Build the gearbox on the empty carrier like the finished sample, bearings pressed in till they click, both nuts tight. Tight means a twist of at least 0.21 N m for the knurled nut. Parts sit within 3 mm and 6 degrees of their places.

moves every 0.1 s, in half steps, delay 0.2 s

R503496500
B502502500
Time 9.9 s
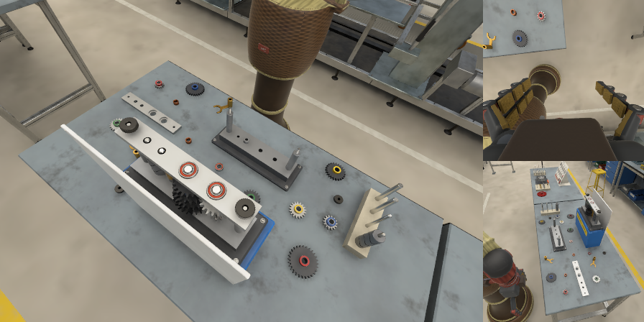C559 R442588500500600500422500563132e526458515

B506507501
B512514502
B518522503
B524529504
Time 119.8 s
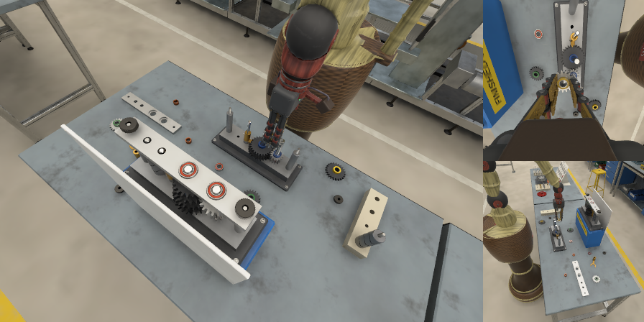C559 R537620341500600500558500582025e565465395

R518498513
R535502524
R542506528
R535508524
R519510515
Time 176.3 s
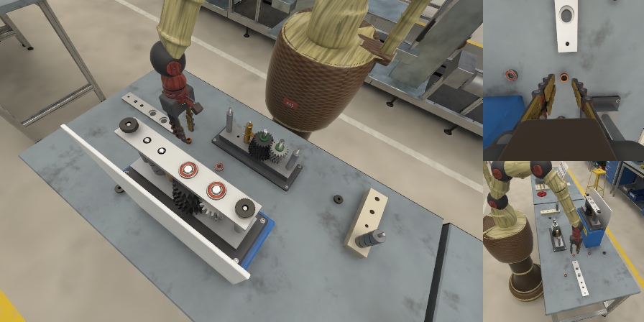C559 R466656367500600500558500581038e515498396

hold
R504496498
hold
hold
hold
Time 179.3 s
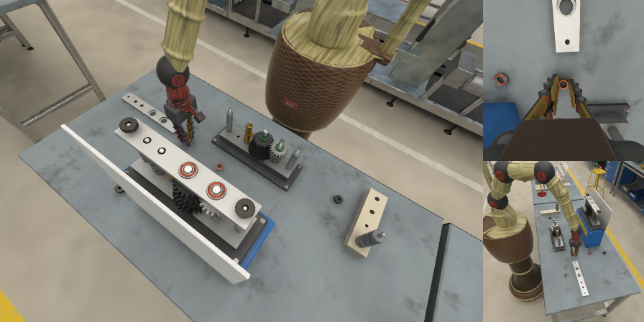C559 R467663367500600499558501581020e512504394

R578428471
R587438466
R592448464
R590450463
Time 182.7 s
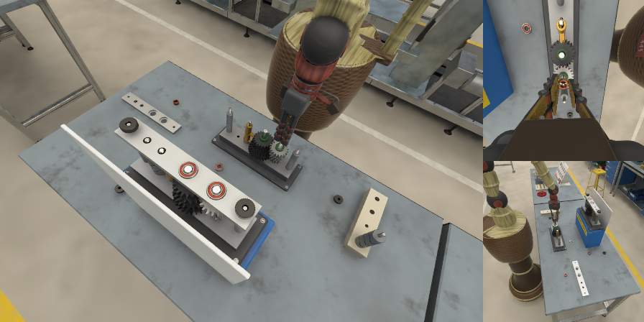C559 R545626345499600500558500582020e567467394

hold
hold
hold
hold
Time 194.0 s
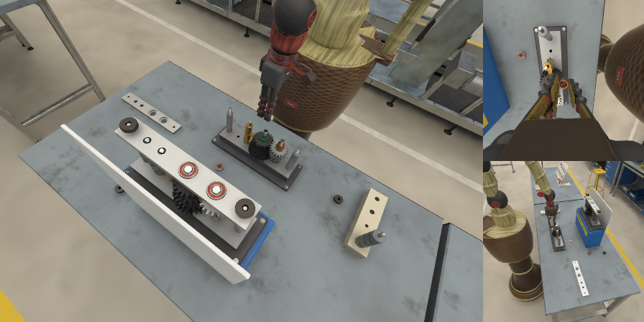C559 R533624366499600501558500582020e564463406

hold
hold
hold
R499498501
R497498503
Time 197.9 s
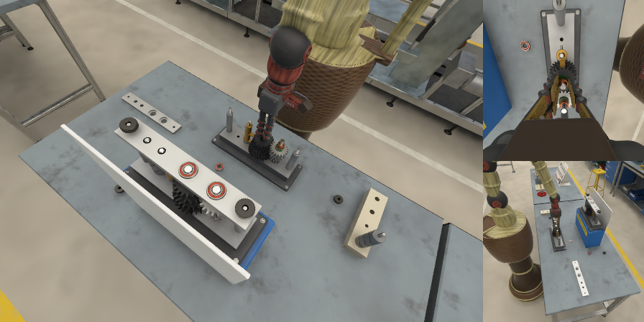C559 R533635354500600500558500582020e558471393

hold
hold
hold
hold
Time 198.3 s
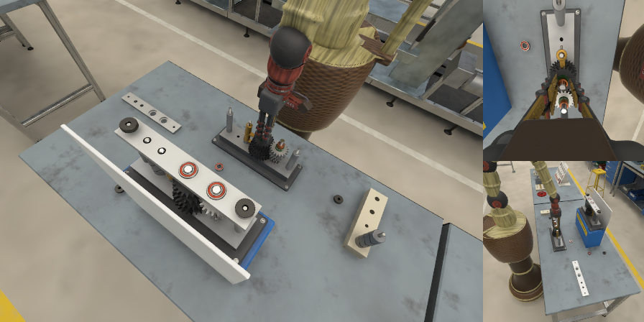C559 R533635354500600500558500582031e558471393

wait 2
R499472504
R503448500500500500519
R521440476
R546452455
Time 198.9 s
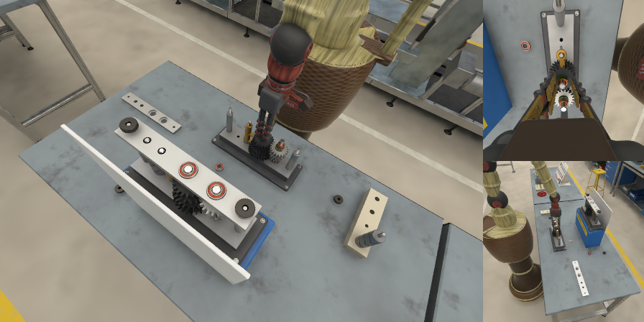C559 R533631354500600500558500582033e559470394

R562470435
R570486423
R574496421
R574498424
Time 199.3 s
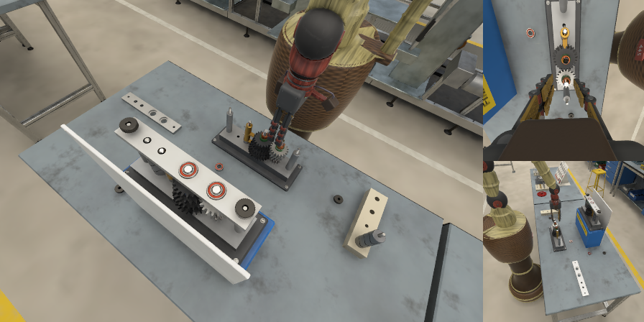C559 R543623343499600500558500582049e566466396

R573496426
R573496426
R574498424
R575498423
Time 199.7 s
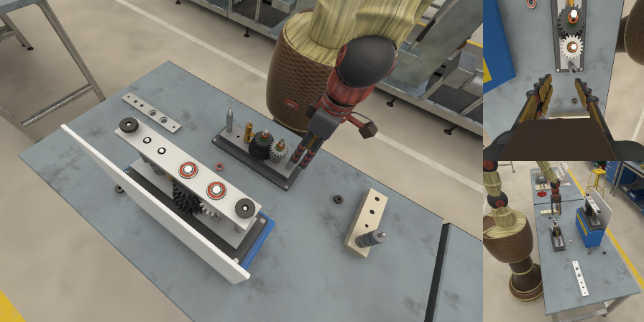C559 R559623327499600501558500582052e573468387

R574498421
R573498423
R573498423
R574496424
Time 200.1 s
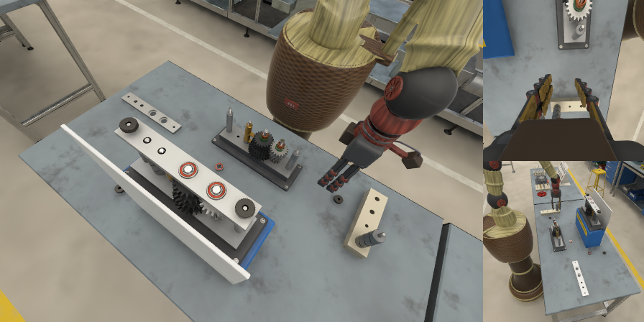C559 R575623310499600501558500582052e581472377

R574498424
R574500424
R570504426
R565506432
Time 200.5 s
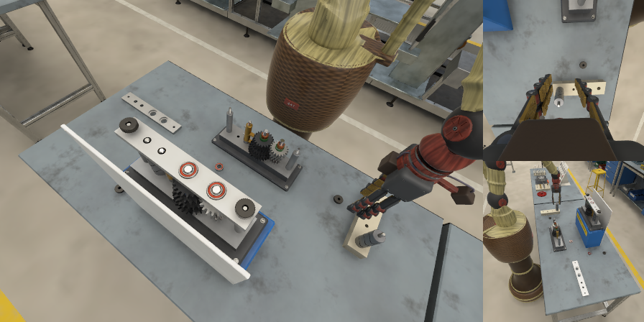C559 R591623293499600501558500582052e588478368

R550510448
R534514469
R514508488
R503500500
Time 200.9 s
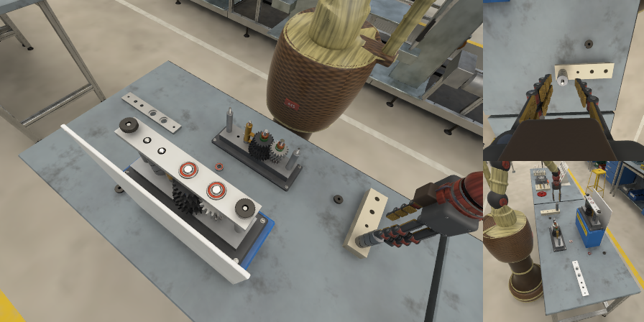C559 R604625280499600501558499582052e595485359

hold
hold
R500518503
R501538501
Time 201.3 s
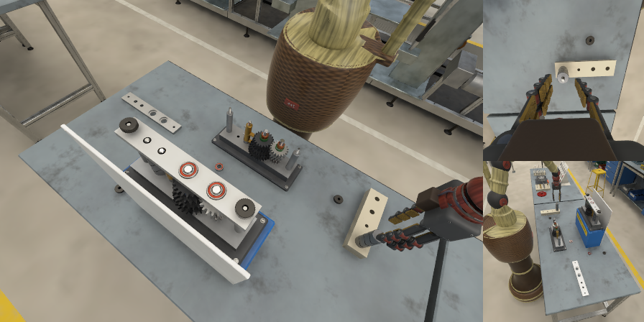C559 R605626279500600500558500582052e596487358

R501554501
R500554500
R499552504
R499544504
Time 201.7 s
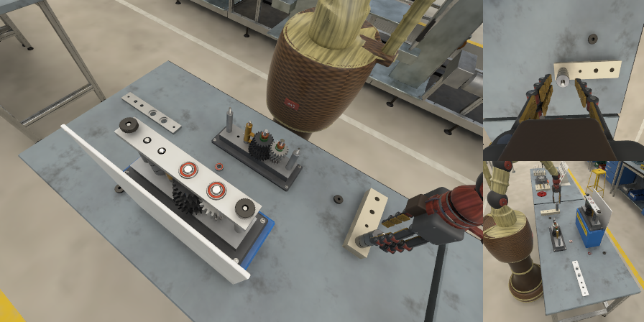C559 R605635278500600501558499582052e596491354

R499534504
R499524504
R500510503
hold
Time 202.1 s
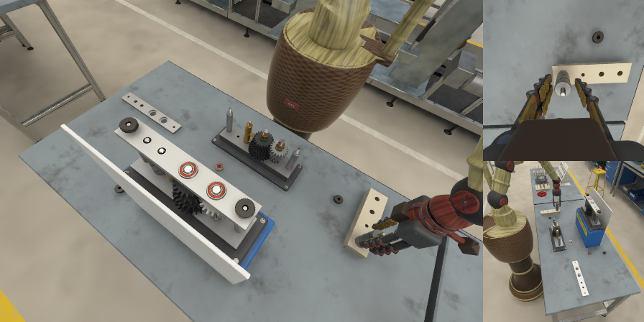C559 R605645278500600501558499582052e596498350

hold
R499496504500500500460
R499496504500500500460
R499496501499500499460
hold
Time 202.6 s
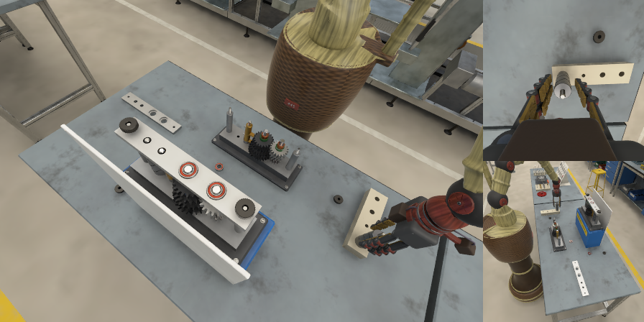C559 R605646279500600501558500582052e597499350

hold
R499496504499500501460
R500496503499500501460
R502496504500500500466
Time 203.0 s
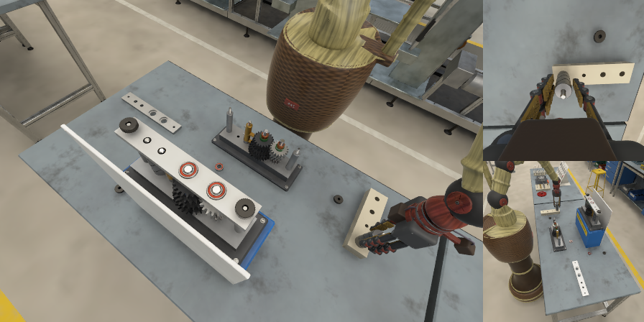C559 R605646278500600500558500582038e596499350

hold
hold
hold
hold
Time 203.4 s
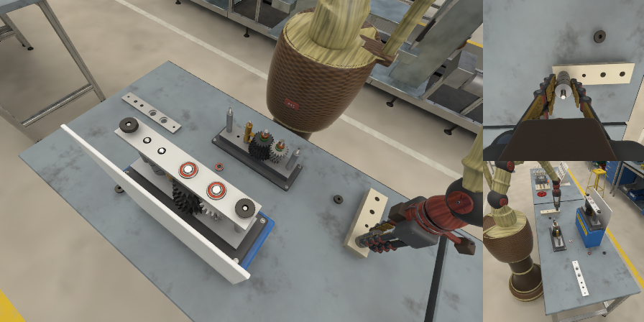C559 R605646278500600500558500582033e597499350

R500468503
R493444507
R467436527
R435450551
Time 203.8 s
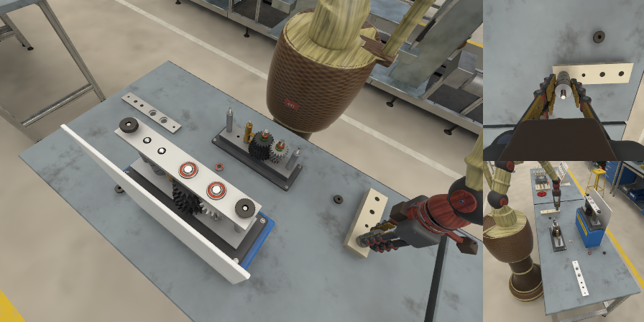C559 R605643278500600500558500582032e597498351

R414470565
R407482567
R409494568
R411494565
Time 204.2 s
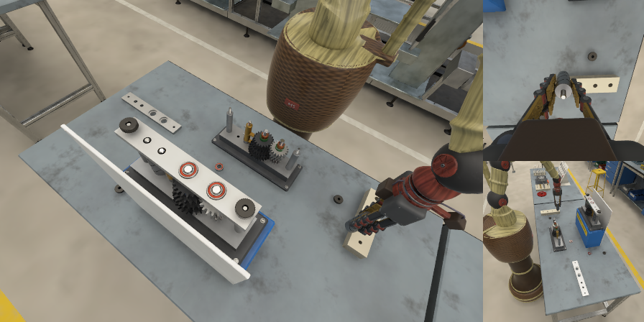C559 R591635289501600499558500582032e590487359

R411494568
R410492570
R410494570
R410494570
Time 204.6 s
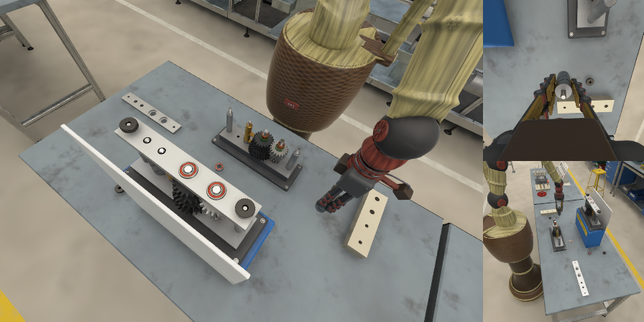C559 R572635302501600499558500582032e580482366

R409494568
R409494568
R410496570
R410494567
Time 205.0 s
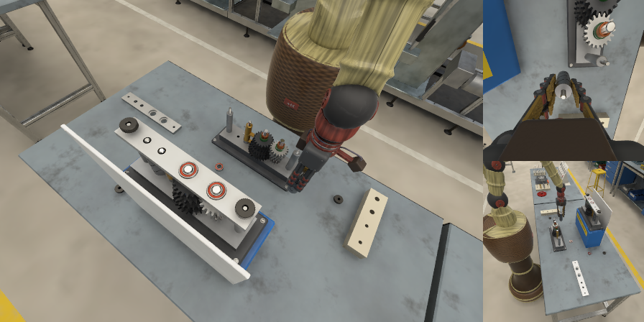C559 R552635316501600499558500582032e569479373

R409494568
R409494568
R410496570
R410494570
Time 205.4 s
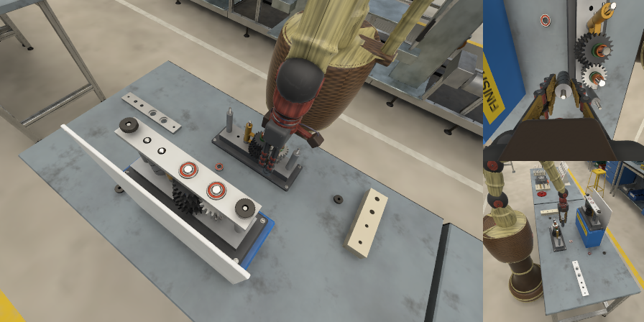C559 R533635330501600499558500582032e559477380

R415494574
R422496580
R441496589
R461496594
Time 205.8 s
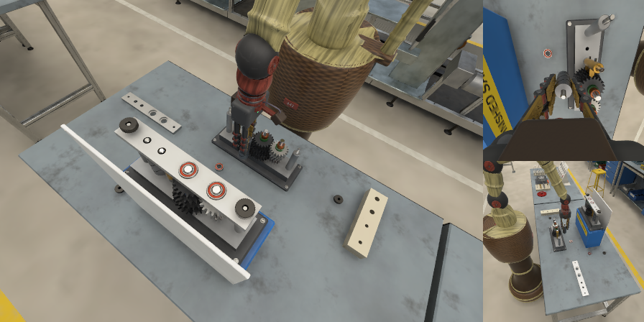C559 R514634345501600499558500582032e549476388

R488494578
R509494556
R511494526
R505496507
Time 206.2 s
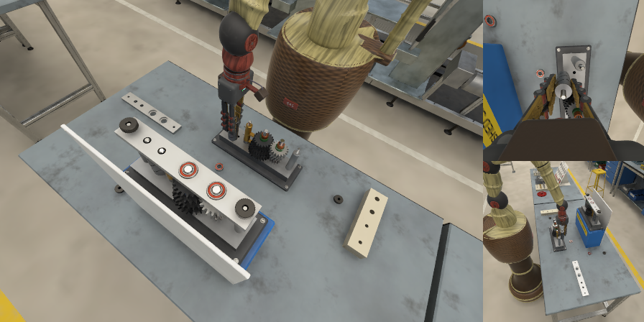C559 R508634362500600499558501582032e544474397

hold
R500496500
hold
hold
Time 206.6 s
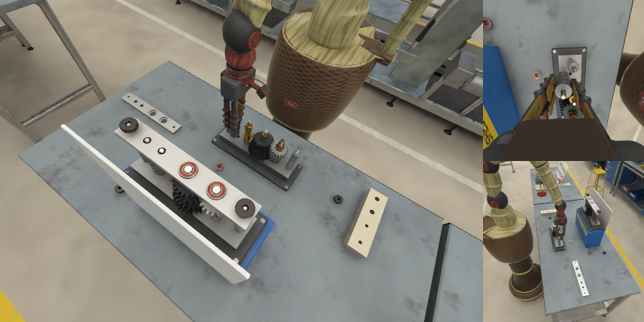C559 R508635364500600500558500582032e545473398

hold
R503494503
hold
hold
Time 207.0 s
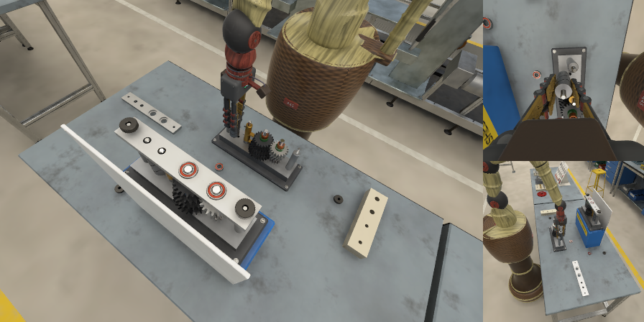C559 R509635364500600500558500582032e545473399

hold
R513498515
R525502526
R524506524
R512506514
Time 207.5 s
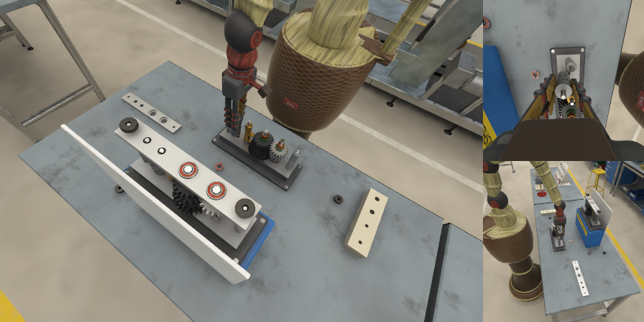C559 R510635366500600500558500582032e545473399

R505506507501500499500
R501508501
R500508500
R501506501
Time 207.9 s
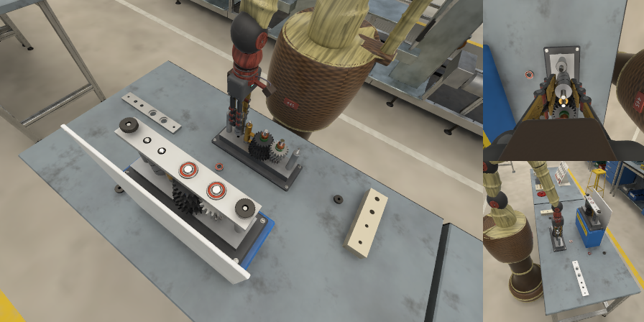C559 R513637368500600500558500582032e546473399

hold
hold
R502494504
hold
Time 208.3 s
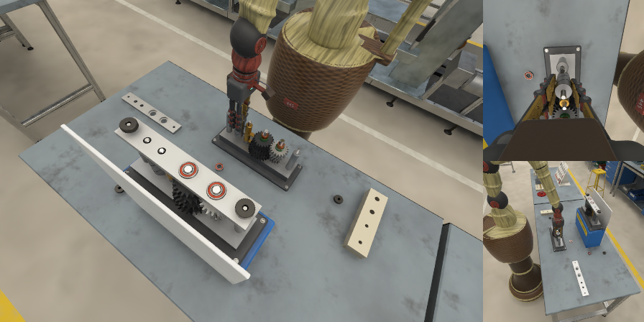C559 R513639368500600500558500582032e545475398

hold
R503504503
R503512503
R503514503
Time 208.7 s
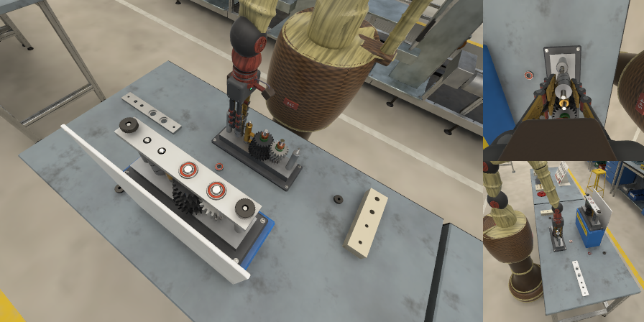C559 R513639368500600500558500582032e544475398

R502510504
R502504504
hold
hold
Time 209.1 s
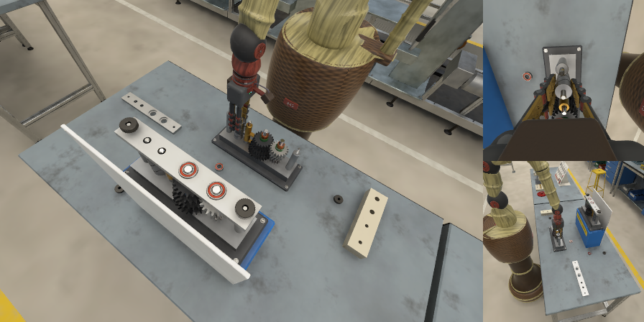C559 R513643368500600500558500582032e543477397

hold
R503498503500500500515
R503498503501500499512
hold
